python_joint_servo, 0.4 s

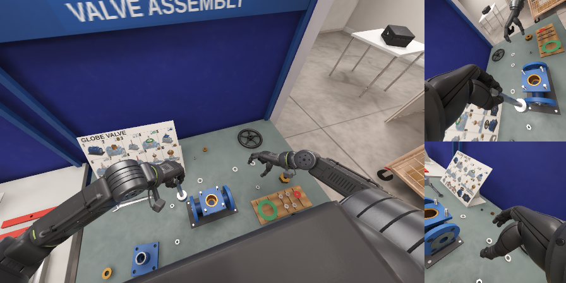R joints -32 55 5 111 88 -35 -22, 361 -301 200, -1 40 -92, 93 33 14, 60, tips 13 2 105, 20 75 105, 5 76 105, -9 33 56, -18 33 50. L joints 37 38 -62 135 39 -76 24, 354 21 307, -1 0 -100, -57 82 0, 7, tips 12 -27 104, 19 -45 105, 4 -48 105, -9 -35 47, -18 -35 43. Torso joints 941. Base. Head -18 53. Camera 123 -24 803, 57 -19 -80, -31 -95 0
right.servo_j([-0.563, 0.957, 0.093, 1.946, 1.529, -0.616, -0.384])
right.gripper.move(0.060)
right.move_thumb(0.013, 0.002, 0.105)
right.move_index(0.020, 0.075, 0.105)
right.move_middle(0.005, 0.076, 0.105)
right.move_ring(-0.009, 0.033, 0.056)
right.move_little(-0.018, 0.033, 0.050)
left.servo_j([0.641, 0.667, -1.078, 2.353, 0.687, -1.318, 0.411])
left.gripper.move(0.007)
left.move_thumb(0.012, -0.027, 0.104)
left.move_index(0.019, -0.045, 0.105)
left.move_middle(0.004, -0.048, 0.105)
left.move_ring(-0.009, -0.035, 0.047)
left.move_little(-0.018, -0.035, 0.043)
torso.move(0.941)
base.move(0.000, 0.000, 0.000)
head.move(-0.317, 0.924)

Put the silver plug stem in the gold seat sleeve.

right.servo_j([-0.566, 0.956, 0.094, 1.947, 1.530, -0.615, -0.385])
right.move_middle(0.005, 0.075, 0.105)
right.move_little(-0.017, 0.033, 0.049)
left.servo_j([0.873, 0.417, -1.405, 2.228, 0.617, -1.290, 0.608])
left.gripper.move(0.000)
left.move_thumb(0.014, -0.046, 0.096)
left.move_index(0.017, -0.034, 0.100)
left.move_middle(0.005, -0.038, 0.100)
left.move_ring(-0.009, -0.036, 0.047)
